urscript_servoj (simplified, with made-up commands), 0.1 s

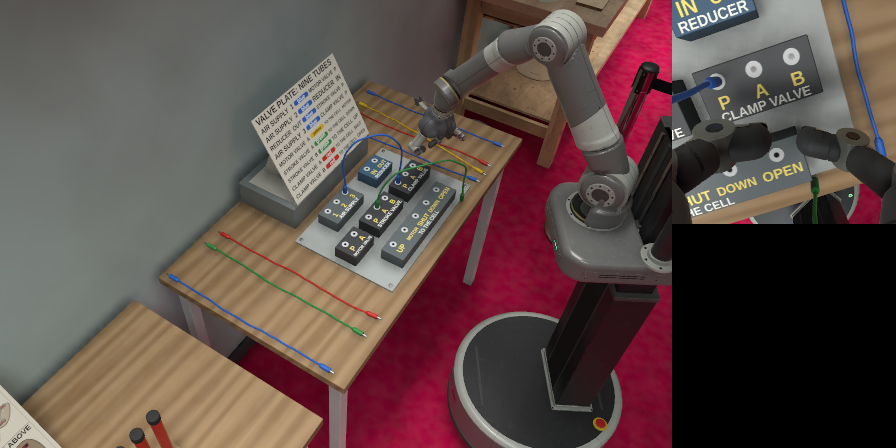R joints 30 29 -13 114 -1 28 88, 470 -371 1013, 14 -19 -97, -78 -63 1, 16, tips 0 -21 158, 30 124 157, 0 19 160, -30 124 157. Torso joints 863. Base. Camera 674 1179 2344, 4 -67 -74, -100 -6 0
servoj([0.5169, 0.5041, -0.2213, 1.9938, -0.0118, 0.4903, 1.5421])
rq_move(227)
set_thumb([0.000, -0.021, 0.158])
set_index([0.030, 0.124, 0.157])
set_middle([0.000, 0.019, 0.160])
set_ring([-0.030, 0.124, 0.157])
set_torso([0.863])
set_base([0.000, 0.000, 0.0000])

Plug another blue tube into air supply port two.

servoj([0.6936, 0.5533, -0.1546, 1.8627, -0.0737, 0.7867, 1.2221])
rq_move(228)
set_ring([-0.030, 0.125, 0.157])
set_base([0.000, 0.000, 0.0001])
